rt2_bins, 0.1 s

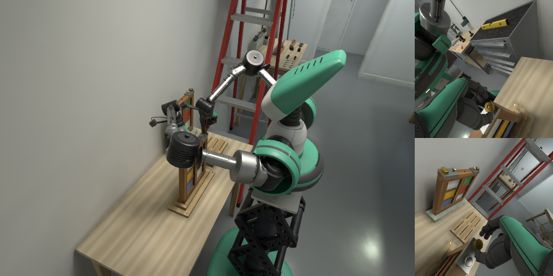R 403 -111 357, 1 0 -100, 19 -98 0, 32, tips 15 23 124, 23 70 126, 7 71 126, -10 40 66, -22 39 59. L 399 123 355, 0 -1 -100, 91 -41 1, 32, tips 15 -23 125, 23 -70 126, 6 -70 126, -10 -40 66, -22 -39 59. Base. Camera -33 886 1158, 30 -72 -62, -90 -43 5

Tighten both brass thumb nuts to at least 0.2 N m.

0 128 128 128 127 128 166 169 128 128 128 128 128 128 128 128 128 128 128 128 128 128 128 128 128 128 128 128 166 170 128 128 128 128 128 128 128 128 128 128 128 128 128 128 128 128 128 128
